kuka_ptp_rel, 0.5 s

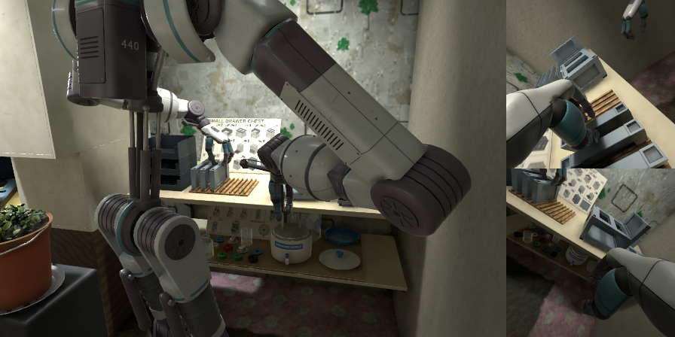R joints 17 51 -60 134 2 -68 55, 359 -102 819, 1 0 -100, 94 33 0, 38, tips 21 29 153, 30 87 154, 6 88 155. L joints 41 67 -54 95 101 -51 -57, 570 379 871, -1 -1 -100, -40 91 -1, 27, tips 21 -34 153, 30 -81 154, 6 -81 154. Torso joints 570. Base. Camera -501 -692 1253, 75 61 -27, 63 -78 -3

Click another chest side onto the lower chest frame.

R: GRIP(37.3)
L: PTP_REL {A1 -0.31, A2 -0.43, A3 -0.09, A4 -0.54, A5 -0.12, A6 0.27, A7 -0.41}
L: GRIP(24.0)
L: SET_thumb({thumb_x 0.2, thumb_y -3.2, thumb_z 0.0})
L: SET_index({index_x 0.0, index_y 2.1, index_z 0.0})
L: SET_middle({middle_x 0.0, middle_y 2.2, middle_z 0.1})
